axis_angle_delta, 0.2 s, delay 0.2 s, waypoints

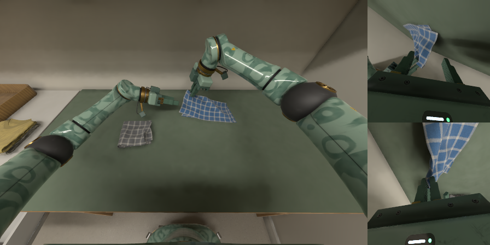R 668 -41 901, 14 32 -94, -96 -20 -21, 8. L 648 49 869, 20 -89 -40, 84 37 -40, 67. Base. Head 0 50. Camera 195 0 1252, 64 0 -77, 0 -100 0

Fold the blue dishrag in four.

right position: 0.0 0.0 0.0; rotation: 0.31 -0.34 -0.89 0.2; gripper: 0.4
left position: 0.0 -0.7 0.1; rotation: -0.31 -0.57 -0.76 3.3
base: 0.0 0.0 0.0
